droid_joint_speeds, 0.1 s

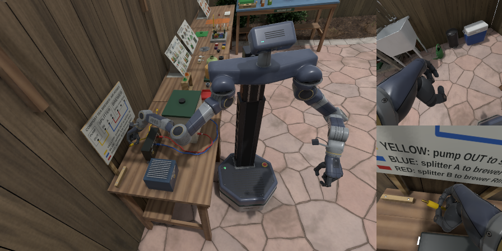R joints 59 74 88 69 -41 -63 -11, 109 -799 922, 48 -10 -87, -42 -90 -13, 0, tips 17 36 107, 20 55 108, 7 45 62, -10 43 55, -22 42 50. L joints 76 46 -83 118 45 -74 36, 451 197 934, 0 -29 -96, -100 0 0, 14, tips 17 -26 107, 17 -68 107, 7 -43 74, -5 -39 67, -29 -38 58. Torso joints 587. Base. Camera 925 -312 1868, -70 -9 -71, 1 99 -14

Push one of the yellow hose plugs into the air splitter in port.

[-0.43, 0.32, 0.14, 0.62, 0.03, 0.05, 0.35, 1.00, 0.000, 0.021, -0.020, 0.007, -0.020, -0.020, 0.000, 0.000, 0.000, 0.000, 0.000, 0.000, 0.000, 0.000, 0.000, 0.04, -0.04, -0.06, -0.01, -0.04, 0.04, -0.03, 0.85, 0.000, 0.000, 0.000, 0.000, 0.000, 0.000, 0.000, 0.000, 0.000, 0.000, 0.000, 0.000, 0.000, 0.000, 0.000, 0.019, 0.000, 0.000, 0.00]
